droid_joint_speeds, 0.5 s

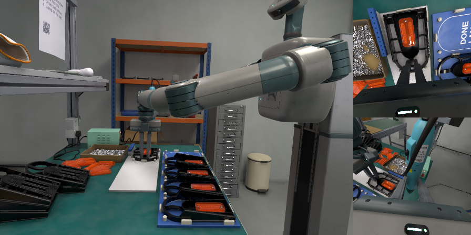R joints 73 74 -87 131 -148 44 -120, 622 -307 181, 77 29 -57, 35 -94 0, 36. L joints 73 4 -86 75 73 -88 -19, 630 -69 21, 0 0 -100, -100 -1 0, 15. Torso joints 657. Base. Camera 531 885 328, -4 -99 -13, -100 3 4

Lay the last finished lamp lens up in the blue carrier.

[0.16, -0.06, -0.05, -0.01, 0.30, 0.19, -0.10, 0.80, 0.06, 0.01, 0.04, 0.05, 0.05, -0.07, 0.03, 1.00, -0.001, 0.000, 0.000, 0.000]
